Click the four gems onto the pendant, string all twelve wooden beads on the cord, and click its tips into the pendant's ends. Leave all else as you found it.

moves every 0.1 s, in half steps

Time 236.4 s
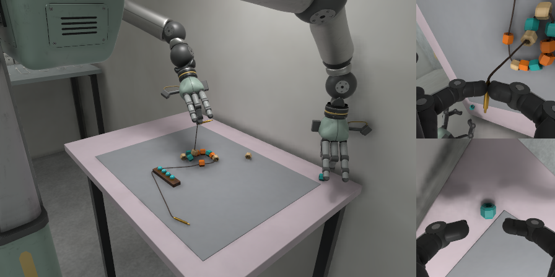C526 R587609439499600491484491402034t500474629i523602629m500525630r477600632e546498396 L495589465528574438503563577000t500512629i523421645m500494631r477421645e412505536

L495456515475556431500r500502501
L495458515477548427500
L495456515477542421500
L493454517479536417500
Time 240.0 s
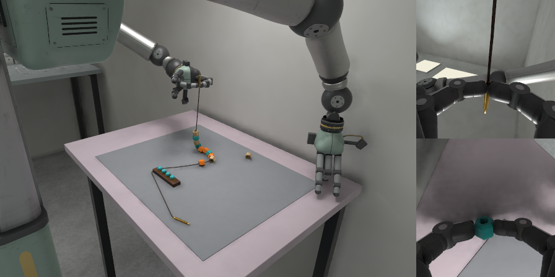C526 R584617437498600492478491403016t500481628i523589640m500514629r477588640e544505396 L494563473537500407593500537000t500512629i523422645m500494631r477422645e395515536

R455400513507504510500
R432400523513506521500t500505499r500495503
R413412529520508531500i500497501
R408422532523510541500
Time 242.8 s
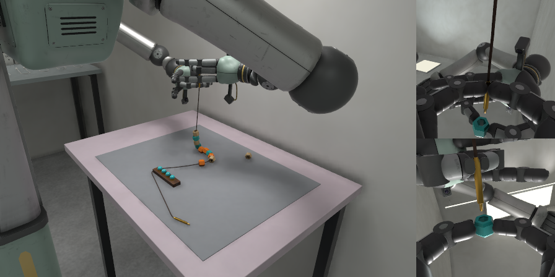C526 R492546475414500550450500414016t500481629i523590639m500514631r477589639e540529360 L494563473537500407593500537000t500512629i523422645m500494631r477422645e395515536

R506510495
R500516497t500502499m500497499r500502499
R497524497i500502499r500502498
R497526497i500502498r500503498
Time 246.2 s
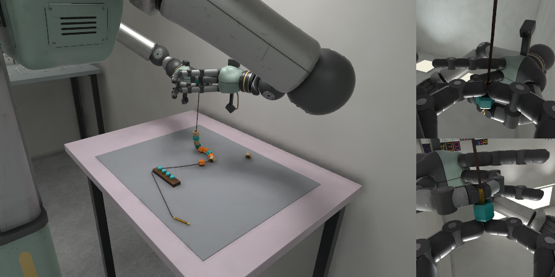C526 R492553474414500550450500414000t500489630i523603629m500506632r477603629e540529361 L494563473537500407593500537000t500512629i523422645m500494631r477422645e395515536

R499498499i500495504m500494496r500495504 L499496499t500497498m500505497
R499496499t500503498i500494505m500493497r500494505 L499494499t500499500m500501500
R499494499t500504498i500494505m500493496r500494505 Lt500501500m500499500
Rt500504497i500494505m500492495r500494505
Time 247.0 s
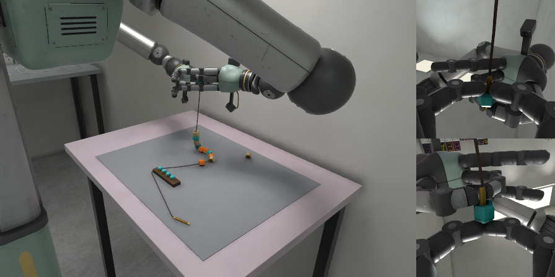C526 R492552474414500550450500414000t500489629i523592638m500504630r477591639e540529361 L494562473537500407593500537005t500514629i523422645m500492631r477422645e395514536

Rr500501499 Lt500510500i500484491m500488500r500484490
Ri500502498r500498501 Li500485491r500483489
Lt500504500i500489492r500488492
Lt500501500i500491493r500491493
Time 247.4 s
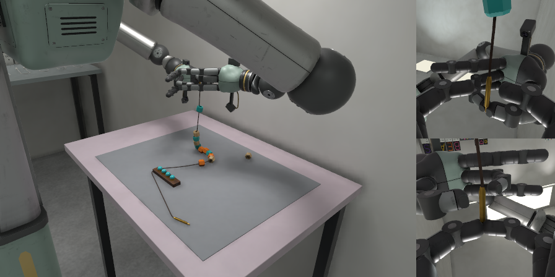C526 R492552474414500550450500414000t500489629i523590640m500504630r477590639e540529361 L494562473537500407593500537025t500523629i523405635m500480631r477404634e395514536

Rr500498501 Li500493494r500494495
Lt500499500
hold
Li500498498
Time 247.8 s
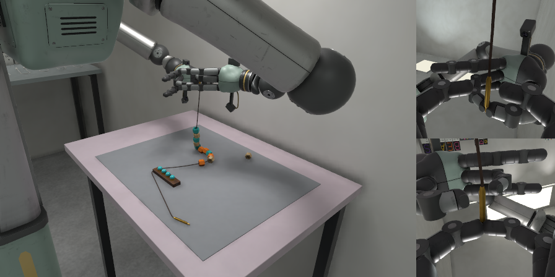C526 R492552474414500550450500414000t500489629i523589640m500504630r477588640e540529361 L494562473537500407593500537025t500523629i523400631m500480631r477398630e395514536

R497498497504500502500 L499500496t500497500m500503499r500499499
R500496494514500509500 L502500493t500495500m500506499
R503496492518500514500 L503500492
R502498493512500508500 Lt500496500m500505500
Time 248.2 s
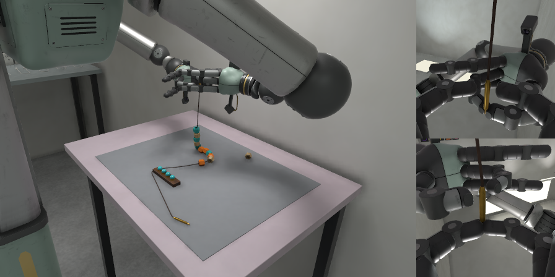C526 R493552473414491550450504414000t500489629i523589640m500504630r477588640e538531361 L494562472537500407593500537017t500519629i523400631m500484630r477397629e395515536

Lt500497500m500505500
Lt500497500m500505500
Lt500496500m500505500
Lt500496500m500505500
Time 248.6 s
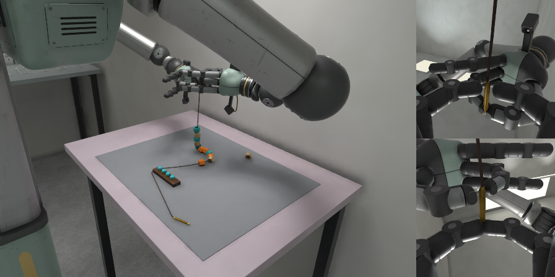C526 R493552473414490550450505414000t500489629i523589640m500504630r477588640e538532361 L494562472537500407593500537008t500516629i523400631m500490630r477397629e395515536

Lt500496499m500505500
L500498497t500495499m500505500
hold
Lt500501500m500501500
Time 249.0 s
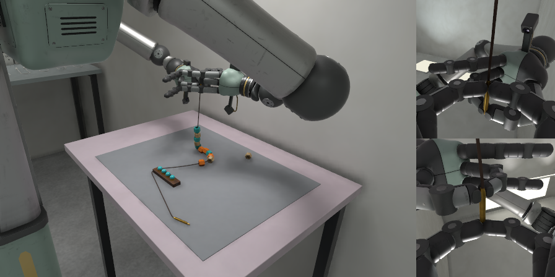C526 R493552473414490550450505414000t500489629i523589640m500504630r477588640e538532361 L495562472537500407593500537000t500512629i523400631m500494631r477397629e395515536

Lt500499498i500499499m500504497r500502502
Lt500498498i500501501m500505496r500505505
Li500503502r500506505
Lt500496498i500504503m500506497r500506505
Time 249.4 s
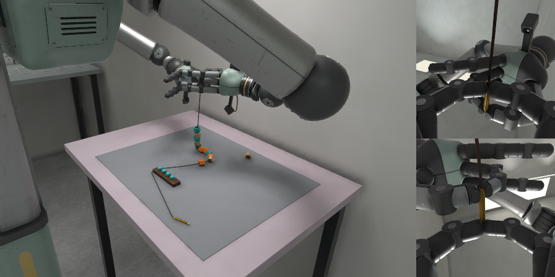C526 R493552473414490550450505414000t500489629i523589640m500504631r477588640e538532361 L495562472537500407593500537000t500512629i523402633m500495630r477401633e395515536

Ri500504497m500498499 Li500505504m500507496r500506505
R499496499t500501500i500502499m500499500 Lt500495498i500507505m500508496r500506505
R499494499t500499500i500501500m500501500 L499494499t500495497r500506505
Li500506504m500508495r500504503
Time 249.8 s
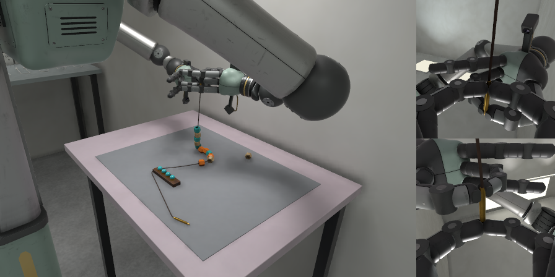C526 R493551473414490550450505414000t500489629i523590639m500504631r477588640e538532361 L495562472537500407593500537000t500512629i523409638m500495631r477408638e395515536

R497496497t500498500m500501500 Li500506504
Rm500502500 Li500506504r500501500
Rt500497500m500503500
Rt500494500i500505497m500508500r500504497
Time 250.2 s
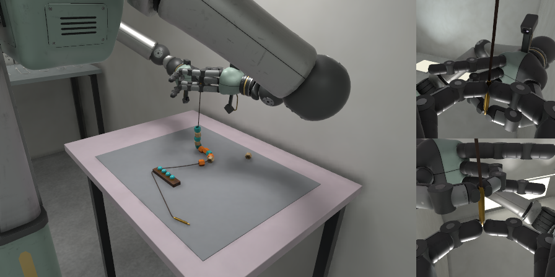C526 R493551473414490550450505414001t500487629i523588640m500506631r477588640e538532360 L495562472537500407593500537000t500512629i523415642m500495631r477412640e395515536

Rt500491500i500506495m500512500r500509494 Li500500499r500505503
R507500493t500489500i500506496m500513500r500510493 Li500499499r500507504
R518502487t500488500i500509493m500513500r500509494 Li500501500
R534504478t500492500i500509493r500507495 Li500504502
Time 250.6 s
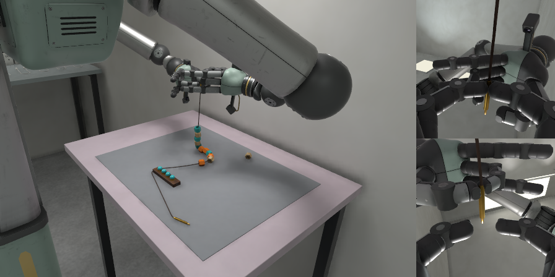C526 R495551472414490550450505414026t500477629i523596635m500520631r477598633e539531360 L495562472537500407593500537000t500512629i523416642m500495631r477417643e395515536

R550508471500500497500t500496500
R565528471507500472500t500499500i500504497r500502498 Li500504502r500502501
R576552474516500443500t500501500 L499496499
R567560485520494423500r500502498 L497494500
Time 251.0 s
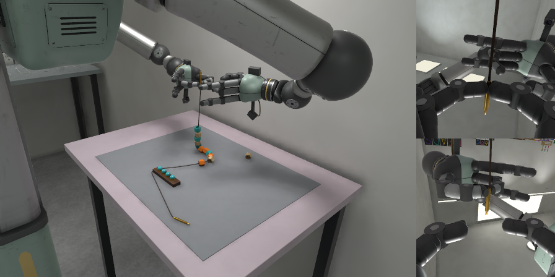C526 R509558467414505550452520415034t500473629i523601630m500525631r477601631e544521359 L495562472537500407593500537000t500512629i523420644m500495631r477419644e395515536

R550562496520488412500i500502498 L497494500
R538556503520478409500r500503497 L496494498
R532552503517472412500 L496494498
R531550504513466416500 L497494500
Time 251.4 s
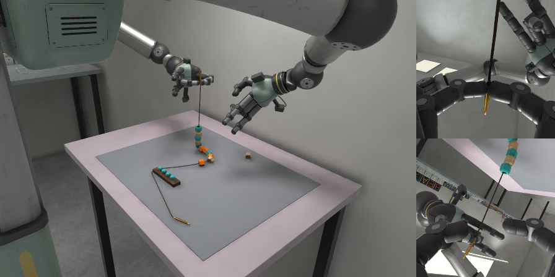C526 R519572467426551543489555417033t500474629i523601631m500525631r477600631e550504366 L494561472537500407593500537000t500512629i523421645m500495631r477420644e395514536

R531552502509458417500
R530552503504452418500
R528552504500448422500e494444583
R528554507493444426500e483448604
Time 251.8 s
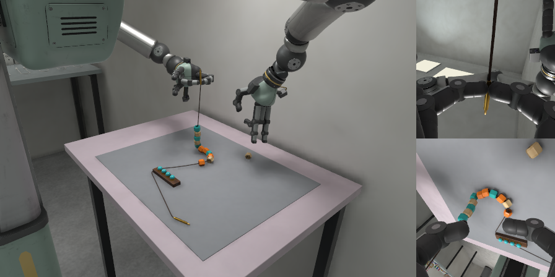C526 R527585467457587525550546427033t500474629i523601631m500525631r477600631e551491380 L495560472537500407593500537000t500512629i523421645m500495631r477420644e395514536

R529558506487442428500 Le507494502
R527568506482440435500
R521572505479446446500 L499496499
R511570503481460461500
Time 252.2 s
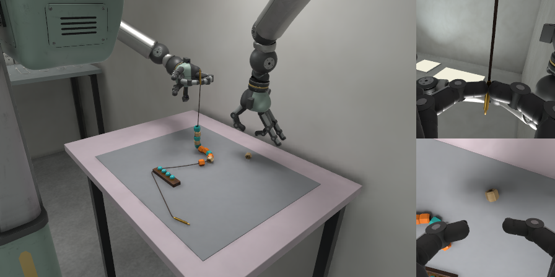C526 R534600468496600503589505455033t500474629i523601631m500525631r477600631e543486404 L494560473537500407593500537000t500512629i523421645m500495631r477420644e395513536

R501564499487472474500
R496540496494486487500
R496514496
hold
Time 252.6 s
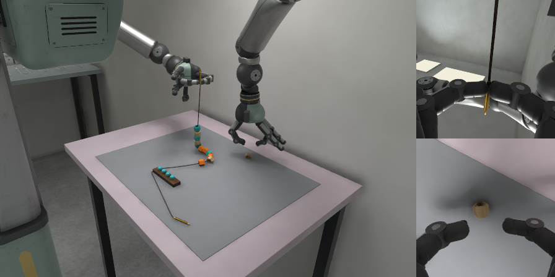C526 R535609468508600497594491468033t500474629i523601631m500525631r477600631e538490413 L494560473537500407593500537000t500512629i523421645m500495631r477420644e395513537

R497500497
hold
hold
R496536496500494500500t500503500i500502498m500497500r500502498
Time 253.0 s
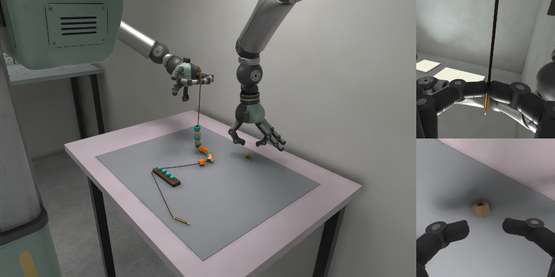C526 R535609468508600497594491468033t500474629i523601631m500525631r477600631e538490413 L494560473537500407593500537000t500512629i523421645m500495631r477420644e395513537

R496570493500488500500t500505500m500495500
R498562491m500495500
R502532496i500502498m500495500
R499514496t500502500m500495500r500503497
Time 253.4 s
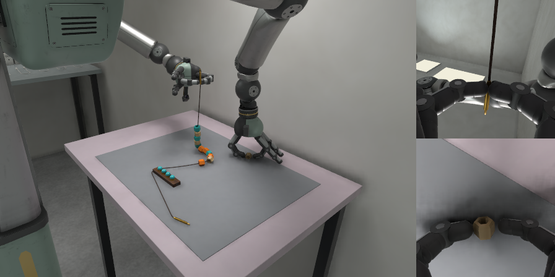C526 R535621468508600497596491473023t500479628i523601631m500520631r477599632e535498415 L494560473537500407593500537000t500512629i523421645m500495631r477420644e395513537

Rt500501501m500495500
Rt500502501m500497500
R502504496t500498501m500498499
Rt500499500i500501499m500496497r500502498
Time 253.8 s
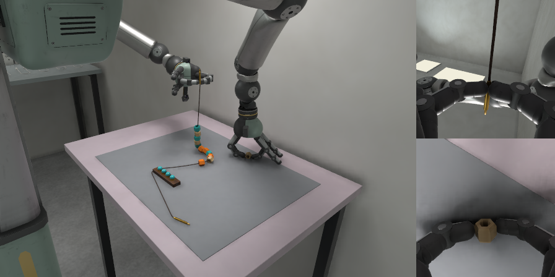C526 R534621468508600498596492473019t500480627i523600631m500516631r477599632e535498415 L494560473537500407593500537000t500512629i523421645m500495631r477420644e395513536

Rt500503500i500497502m500491496r500498501
Rt500504500i500494505r500495504
Ri500494505r500495504
Rt500504500i500495503r500496503
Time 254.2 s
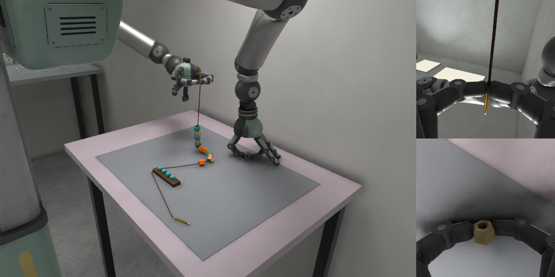C526 R534621468508600498596492473015t500480627i523594637m500513629r477592638e535499415 L494560473537500407593500537000t500512629i523421645m500495631r477420644e395513536

R502500496t500505500i500496503m500494498
R502486496i500497502r500498502
R499466496501502501500t500505499i500495503m500493497
R490424498507514510500t500505498i500498501
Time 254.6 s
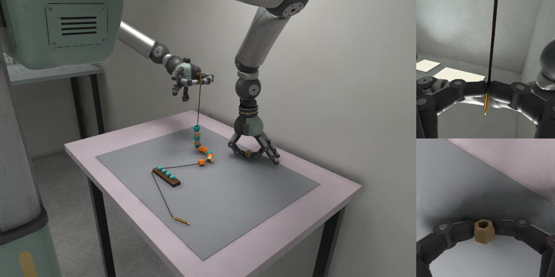C526 R535618468508600498596492472015t500481628i523588640m500513630r477589640e537496414 L494560473537500407593500537000t500512629i523421645m500495631r477420644e395513537

R480390496513528523500t500504498i500498501m500494497
R471384494519546539500i500497501m500495498
R464398492520560555500t500503499i500498501m500495499
R465410494516566563500i500498501m500496499r500503498
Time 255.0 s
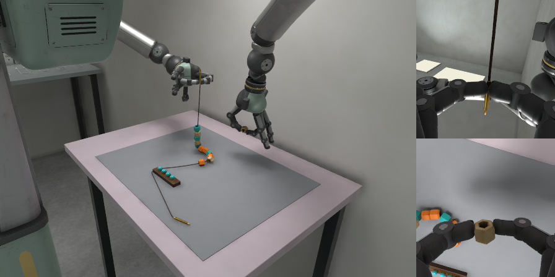C526 R528595468483598512581521445015t500481628i523585642m500514630r477588641e547487395 L494560473537500407593500537000t500512629i523421645m500495631r477420644e395513537

R466416495511566569500r500504497
R465424497503562572500t500502499i500502499m500497499r500505496
R466428498499558576500i500505497r500506496
R466430498493552579500t500501499i500507496m500498499r500507495
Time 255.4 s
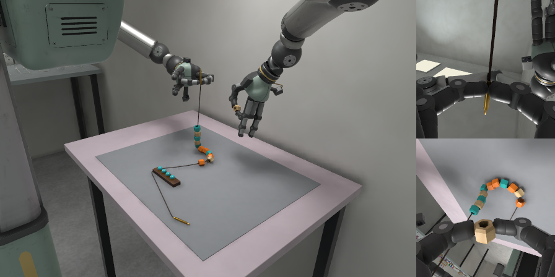C526 R520578468446577533526553419015t500481628i523586641m500514631r477590640e552494373 L495560472537500407593500537000t500512629i523421645m500495631r477420644e395513537

R466430495489546580500i500507495r500508494
R465428497483540583500t500501500i500506496r500506495
R463426498480534585500i500505496
R457420501477526591500i500503498m500497499
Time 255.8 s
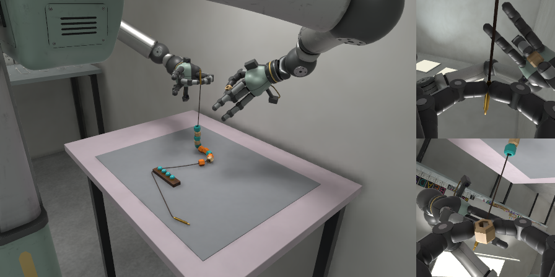C526 R512561468421541546470540413016t500480629i523594636m500514631r477595636e550505361 L494560472537500407593500537000t500512629i523421645m500495631r477420644e395513537

R449416503475520589500t500502499i500500499
R436424512478512574500i500499501
R424440523484504554500
R425466530493502531500r500503497
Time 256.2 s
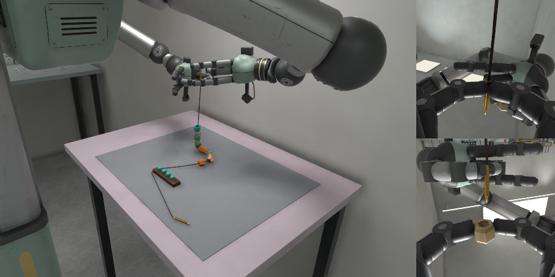C526 R499545470413504550450504413016t500480629i523595636m500514631r477594636e544520357 L495560472537500407593500537000t500512629i523421645m500495631r477420644e395513537

R439488531
R465496518500500503500i500501499
hold
hold
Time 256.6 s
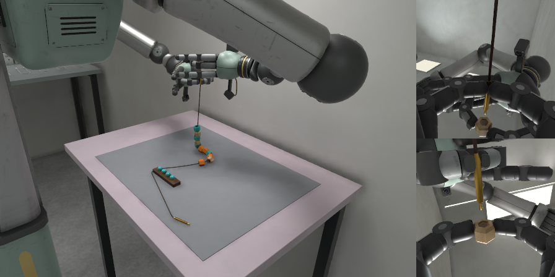C526 R491543475413500550450500413016t500480629i523595636m500514631r477593637e543524359 L494560473537500407593500537000t500512629i523421645m500495631r477420644e395513537

Ri500499500
hold
hold
R497508500496500496500
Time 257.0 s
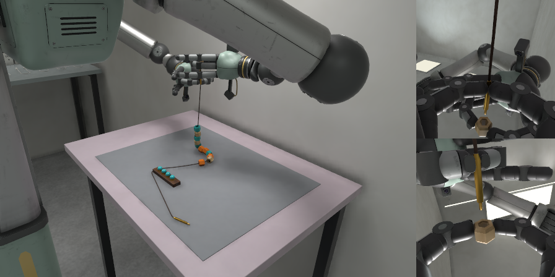C526 R491543475414500550450500414016t500480629i523594636m500514631r477593637e542524359 L494560472537500407593500537000t500512629i523421645m500495631r477420644e395513537

R499518501490500492500
R497526500
R499528499
R499524496
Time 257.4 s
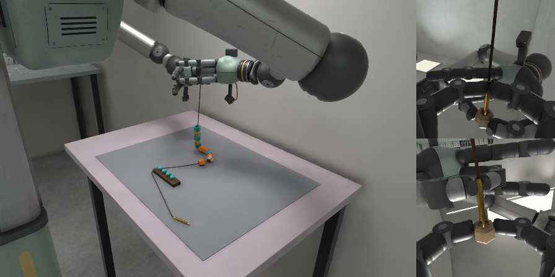C526 R491548475414505550450498414016t500480629i523594636m500514631r477593637e543524361 L494560473537500407593500537000t500512629i523421645m500495631r477420644e395513536

R499518496
R500510497
hold
R499498499
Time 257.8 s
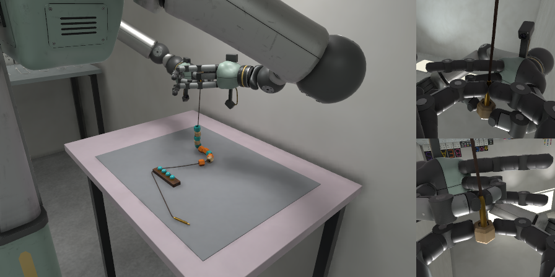C526 R491551475414505550450498414016t500480629i523594636m500514631r477593637e542525361 L494560472537500407593500537000t500512629i523421645m500495631r477420644e395513537

hold
Ri500501500m500498499r500504497
R499500499t500501500i500501500m500499500r500502499
R500502497t500499500i500499500m500501500r500500501
Rr500499501
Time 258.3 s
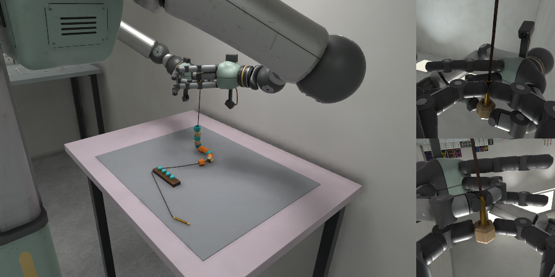C526 R491552475414505550450498414017t500480629i523594636m500515631r477594636e542525361 L494560473537500407593500537000t500512629i523421645m500495631r477420644e395513537

Rt500499500m500501500
Rt500498500m500501500
Rt500496500i500501500m500503500
Rm500503500
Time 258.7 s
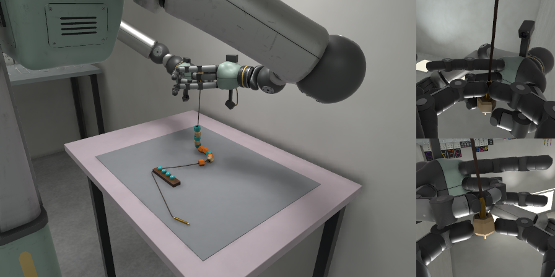C526 R491552475414505550450498414021t500478629i523594636m500516631r477593637e542525361 L494560472537500407593500537000t500512629i523421645m500495631r477420644e395513537

Rt500498500i500504497m500504499r500505496
Rt500501500i500506496r500507494
Ri500506495
Rt500504500i500505496m500498500r500506494
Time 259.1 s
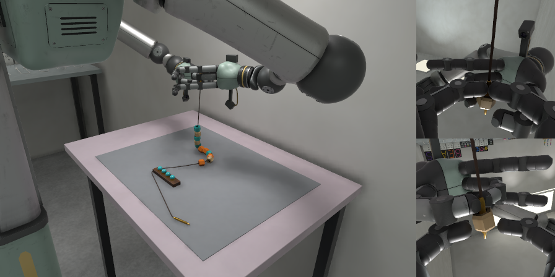C526 R491552475414505550450498414025t500477629i523600632m500520631r477598633e542525361 L494560472537500407593500537000t500512629i523421645m500495631r477420644e395513536

R503494495499500499500t500506500m500495500
R510490491497500497500
R509492492m500495500r500502499
R502496496t500503500m500495500
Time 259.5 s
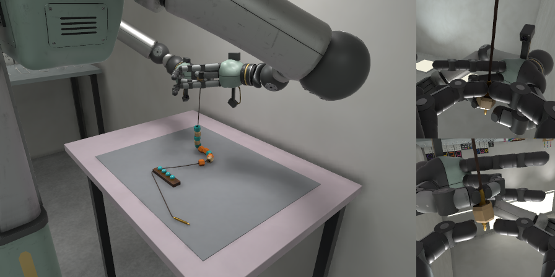C526 R493551474414507550450498414015t500482629i523602629m500515631r477603629e543523360 L494560472537500407593500537000t500512629i523421645m500495631r477420644e395513536

Rt500503500m500495500
Rt500503500m500495500
Rt500504500m500495500
Rt500504500m500495500
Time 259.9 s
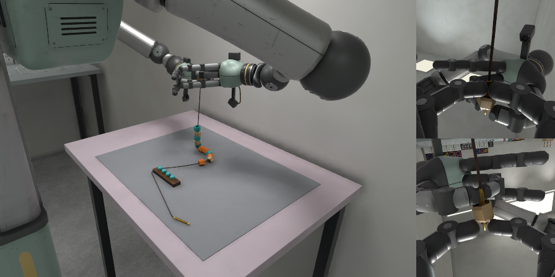C526 R493550474414507550450497414006t500485629i523602629m500509631r477603629e543523360 L494560473537500407593500537000t500512629i523421645m500495631r477420644e395513536

Rt500504500m500495500
Rt500504500
Rt500505500m500500499
Rt500500499m500498499
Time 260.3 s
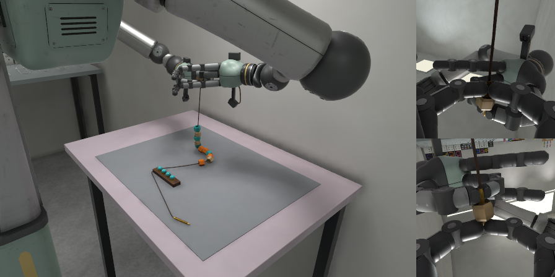C526 R493550474414507550450498414000t500489630i523602629m500506631r477603629e543523360 L494560473537500407593500537000t500512629i523421645m500495630r477420644e395513536

Rt500501498i500498502m500495497r500499501
R497498497t500502497i500494505m500491495r500495504 Lt500497499i500501500m500504498
R497496497t500504497r500492506 L499494499t500499500i500501500m500501500
R499494499t500505497i500494505m500491495r500494505 Lt500501500i500499500m500499500
